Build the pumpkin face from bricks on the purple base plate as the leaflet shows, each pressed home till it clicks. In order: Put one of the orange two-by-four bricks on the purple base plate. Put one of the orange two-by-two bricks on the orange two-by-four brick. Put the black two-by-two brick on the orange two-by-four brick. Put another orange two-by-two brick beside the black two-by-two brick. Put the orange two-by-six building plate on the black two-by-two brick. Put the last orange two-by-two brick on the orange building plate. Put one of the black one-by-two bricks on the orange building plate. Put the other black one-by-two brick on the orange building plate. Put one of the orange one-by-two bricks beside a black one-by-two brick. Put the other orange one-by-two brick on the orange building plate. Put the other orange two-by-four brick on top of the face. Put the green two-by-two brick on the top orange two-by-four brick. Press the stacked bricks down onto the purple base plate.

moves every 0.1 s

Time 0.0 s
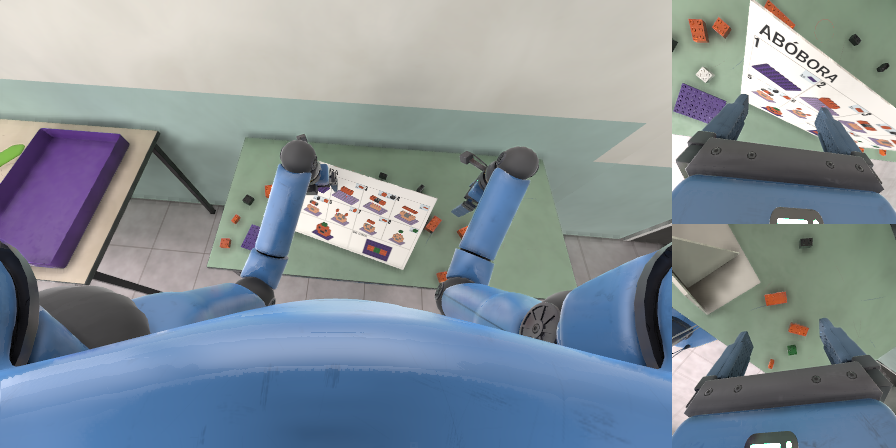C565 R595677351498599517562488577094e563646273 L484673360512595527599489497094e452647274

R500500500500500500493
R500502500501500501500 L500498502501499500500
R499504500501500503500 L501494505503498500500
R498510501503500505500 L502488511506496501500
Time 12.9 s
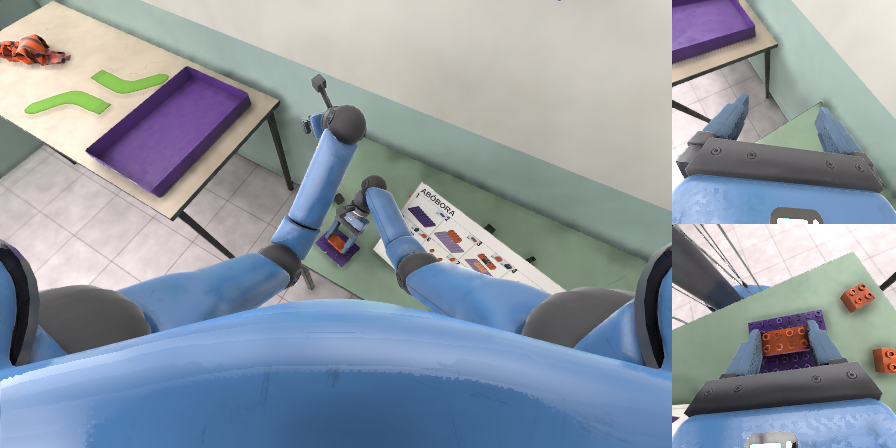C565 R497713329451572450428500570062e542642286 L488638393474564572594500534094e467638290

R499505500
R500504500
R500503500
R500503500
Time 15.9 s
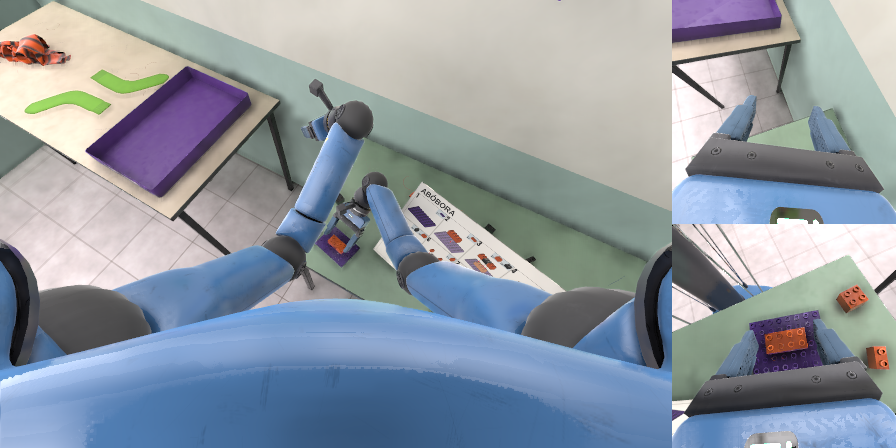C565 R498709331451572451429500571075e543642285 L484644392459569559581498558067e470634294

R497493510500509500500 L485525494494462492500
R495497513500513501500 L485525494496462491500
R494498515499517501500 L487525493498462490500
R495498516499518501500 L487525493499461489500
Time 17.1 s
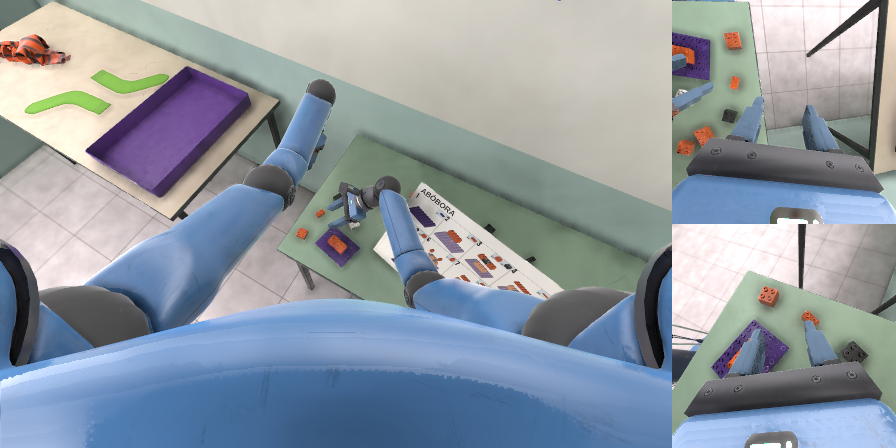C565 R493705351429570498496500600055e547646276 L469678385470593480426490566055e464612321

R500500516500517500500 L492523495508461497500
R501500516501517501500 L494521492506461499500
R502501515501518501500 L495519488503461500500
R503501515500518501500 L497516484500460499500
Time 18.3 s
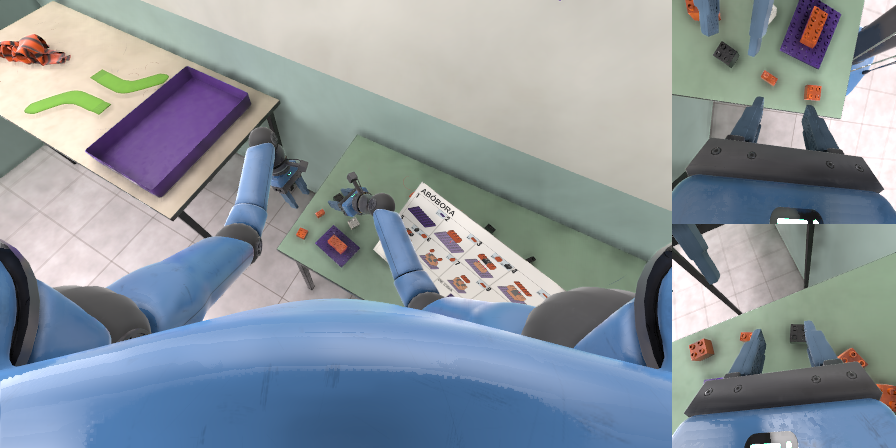C565 R499708372448568552571500571055e547649266 L469698362539589474455493411055e444637298

R507502510501514501500 L504510480499460491500
R505502507501510501500 L503510481500460491500
R504501504500506500500 L502509481502460492500
L501509482503461492500
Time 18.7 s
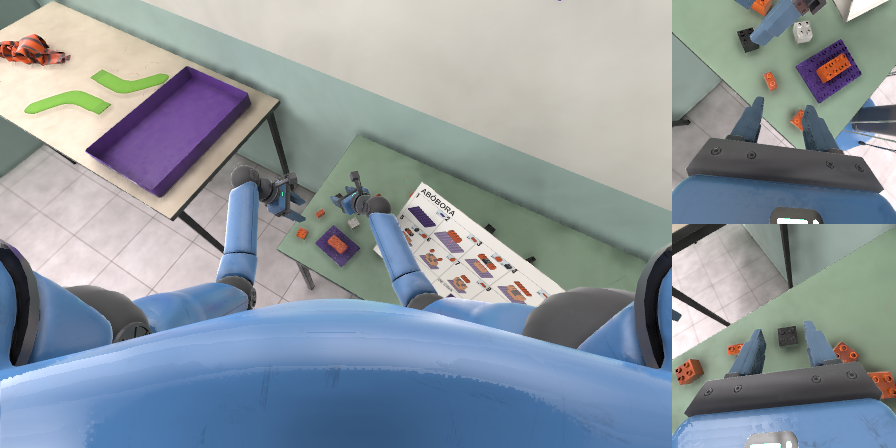C565 R501709375456567560581500559055e547649265 L470702353557582505515496401055e442648271

L500509483504461492500
R500500500 L499510483506461493500
L498510482507461495500
L496509483506463496500
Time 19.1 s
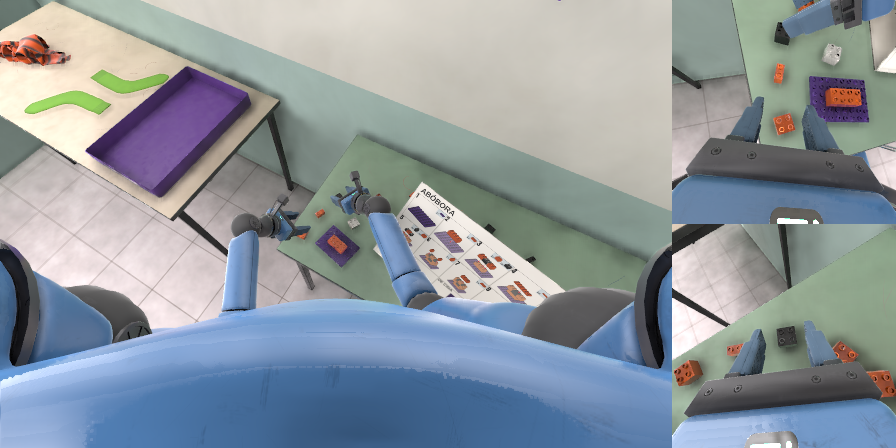C565 R501709375457567560581500558055e547649265 L469706346553575540562498422055e444650240

L496507486506468497500
L497505490506478498500
L498503494504487499500
L498502498501493500500
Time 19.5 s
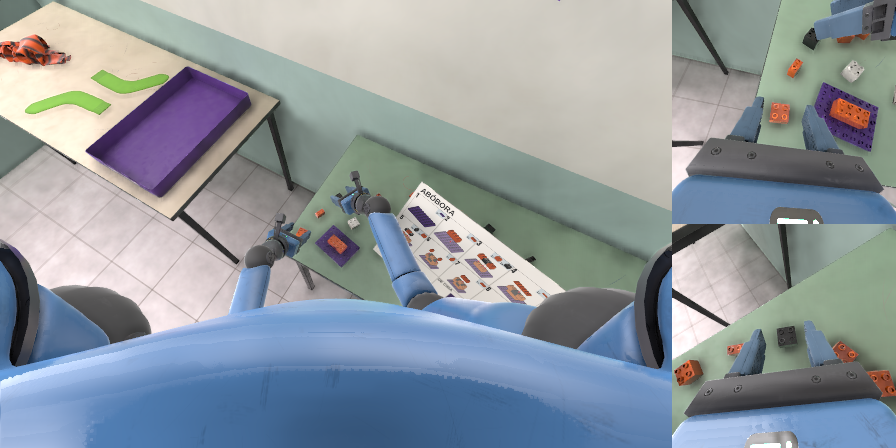C565 R501709376457567560581500558055e546649266 L468708341533568565589500455055e441647226

L499500500500498500500
L500500500
hold
hold
hold
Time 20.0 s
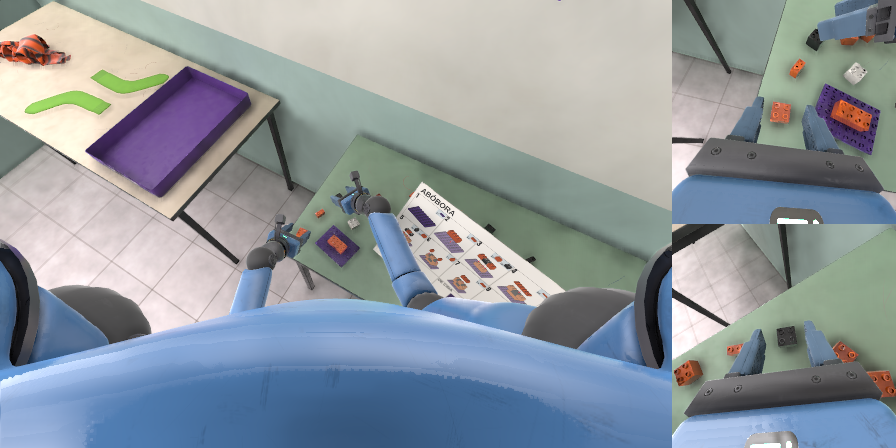C565 R501709376457567560581500558055e546649265 L467709341532568566590500457055e440647225

L501505502
L502510505
L503515508
L503518509501501500500
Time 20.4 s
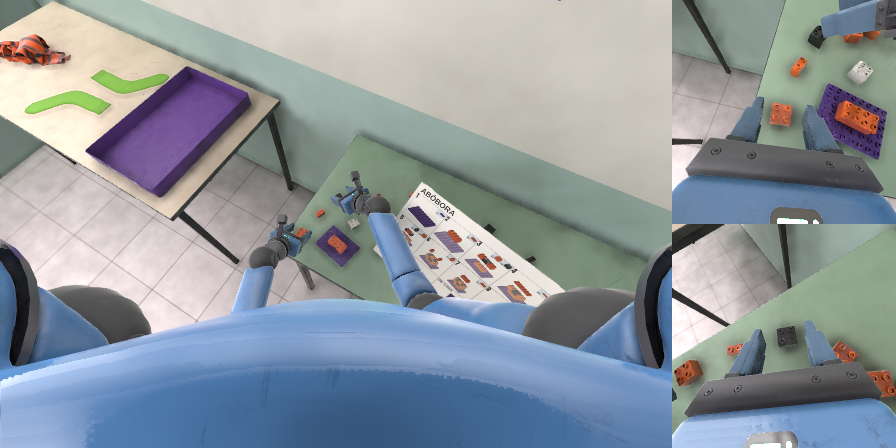C565 R501709376457567560581500558055e547649265 L468713343532568566590500457055e441648228

L502516506
L501511503500500500500
L501506500
hold
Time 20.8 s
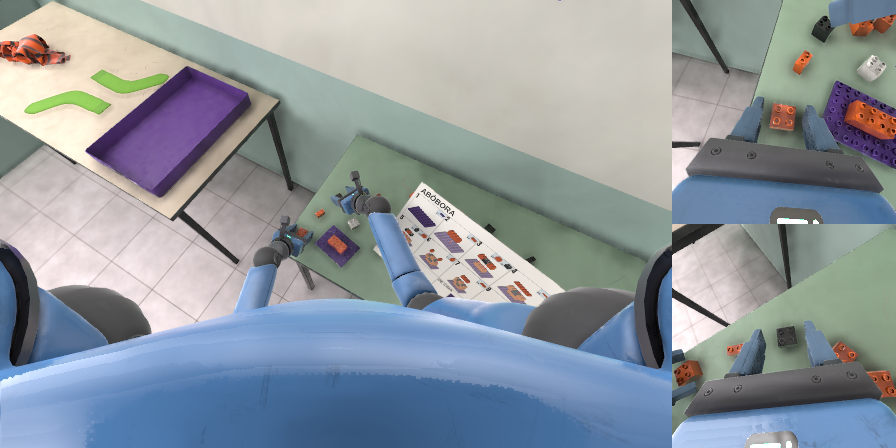C565 R501709375457567560581500558055e547649265 L469718344532568566590500456055e441649232

hold
L500499500500500500460
L500500500500500500460
L500500500500500500460
hold
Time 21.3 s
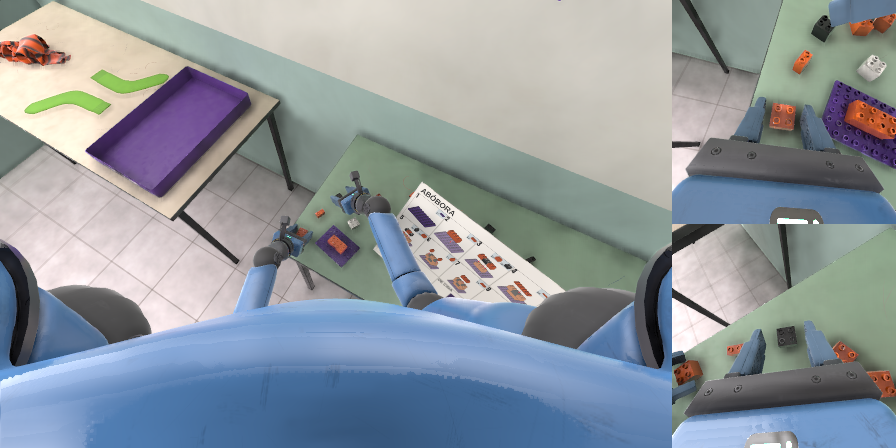C565 R501709375457567560581500558055e547649265 L469718344532568566590500456043e441649232

L500499500500500500460
L500500500500500500465
L500500500
hold
L500499500
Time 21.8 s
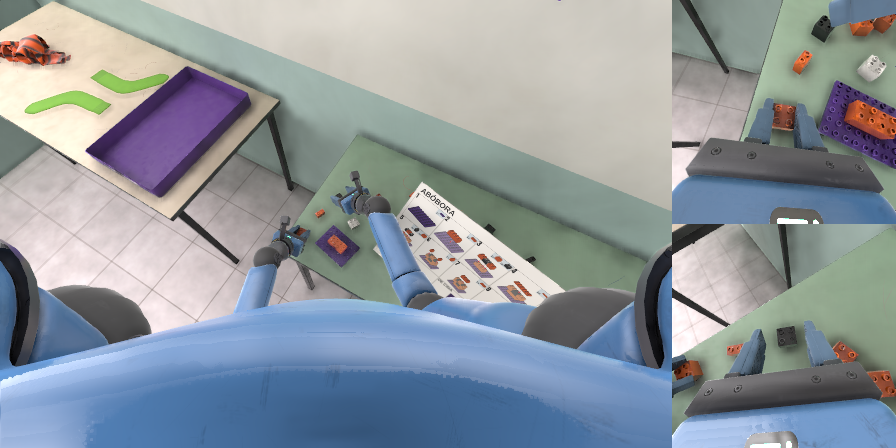C565 R501709375457567560581500558055e546649265 L469718344532568566590500456030e441649232

L500493500
R501499500 L500486500
L502479499500501500500
L507474498500502500500
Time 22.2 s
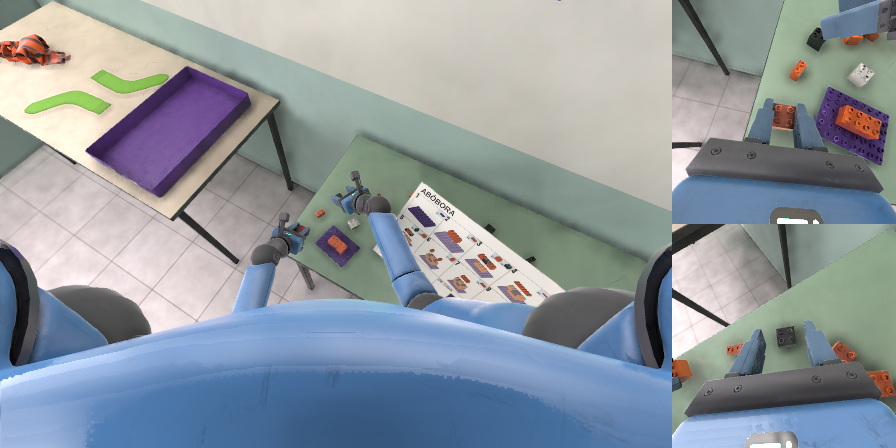C565 R502709376457567560581500558055e547649265 L470711344533568566589500455030e441648230

L520478496500507500500
L534486494500512500500
L544490492500515499500
L546492491500516499500
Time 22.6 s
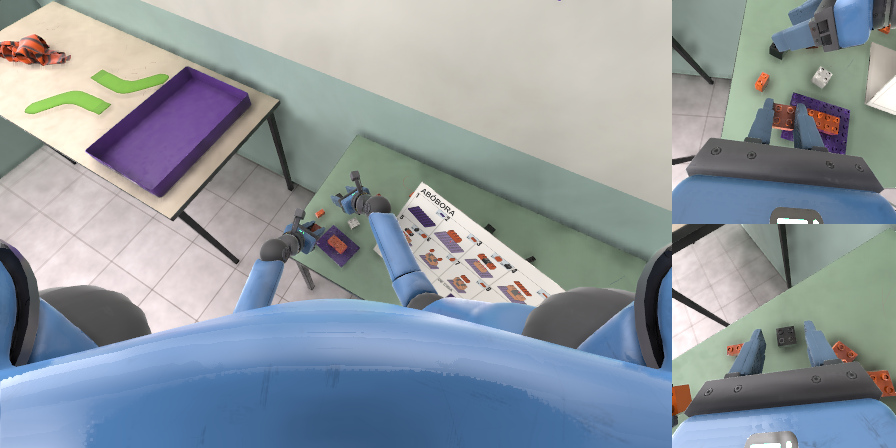C565 R502709376457567560581500558055e547649265 L485705341544568559580500440030e438648231

L538498493500513500500
L526505495500509500500
L513510497
L504511498
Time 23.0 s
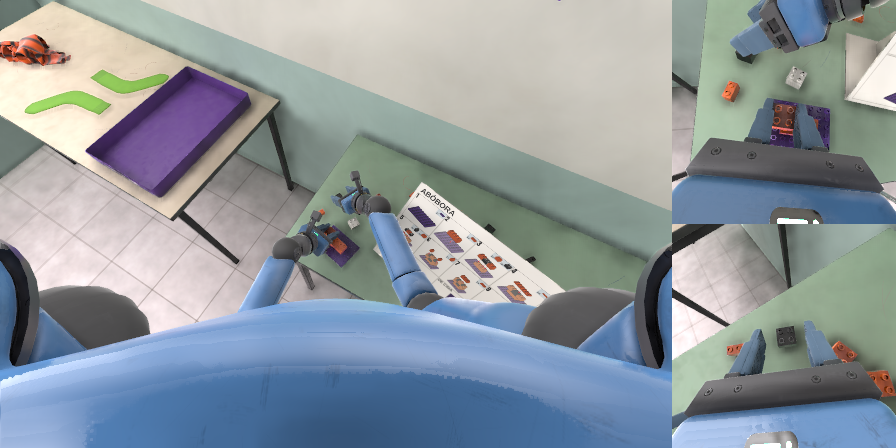C565 R502709375457567560581500558055e546649265 L495707339550568554573500432030e437649235

L500508499
hold
hold
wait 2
L500501500499501500500
